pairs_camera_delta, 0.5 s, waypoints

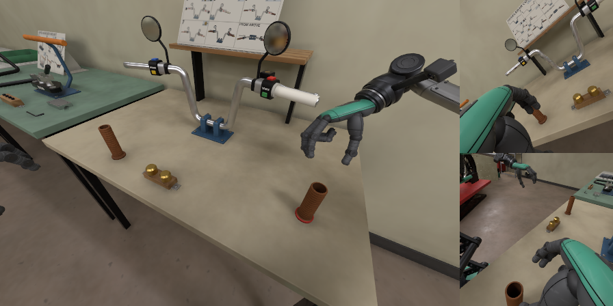R 221 6 379, -19 97 16, -97 -21 10, 64, tips 15 7 124, 24 86 125, 7 86 125, -10 40 66, -22 39 59. L -384 58 294, 10 40 91, -24 90 -37, 66, tips 15 -6 124, 23 -87 126, 7 -87 125, -10 -41 66, -22 -39 59. Base. Head -6 26. Camera 427, 2 -77 -64

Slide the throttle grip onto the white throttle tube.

R: position x=-4 y=+34 z=+19 rotation rx=-9.7 ry=+3.8 rz=+0.4 grip=-1 thumb thumb_x=+0 thumb_y=+0 thumb_z=+0 index index_x=+0 index_y=+0 index_z=+0 middle middle_x=+0 middle_y=+0 middle_z=+0 ring ring_x=+0 ring_y=+0 ring_z=-1 little little_x=+0 little_y=+0 little_z=+0 | L: position x=+0 y=+0 z=+0 rotation rx=+0.1 ry=+0.3 rz=+0.0 grip=+1 thumb thumb_x=+0 thumb_y=+0 thumb_z=+0 index index_x=+0 index_y=+0 index_z=+0 middle middle_x=+0 middle_y=+0 middle_z=+0 ring ring_x=+0 ring_y=+0 ring_z=+0 little little_x=+0 little_y=+0 little_z=+0 | base forward=+0 left=+0 turn_left=+0.0 | head pan=+0.1 tilt=+0.0
